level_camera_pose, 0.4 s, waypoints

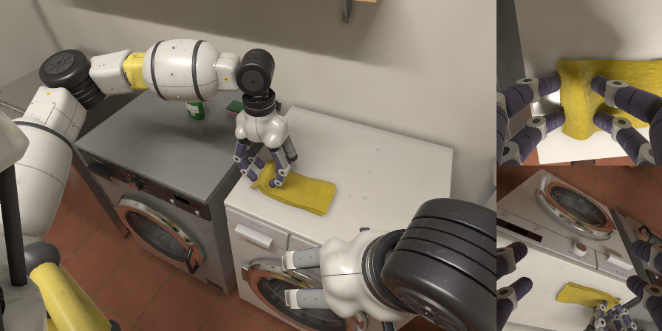R 158 553 220, -1 94 35, -100 0 -3, 149, tips 29 -87 234, 29 87 235, -29 88 235, -29 -88 234. L 35 677 608, 9 99 -5, 87 -10 -49, 42, tips 30 28 235, 29 -39 234, -29 -34 235, -29 34 235. Camera 704, -3 73 69, 100 4 0
R539638305499594535400500497149t500500500i500500500m500500500r500500500 L509669402509599495587490451042t500500500i500500500m500500500r500500500

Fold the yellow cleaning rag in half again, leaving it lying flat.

R539638305499594535400500497150r500500501 L509670402508600495587490451036t500491500i500498501m500509500r500493500
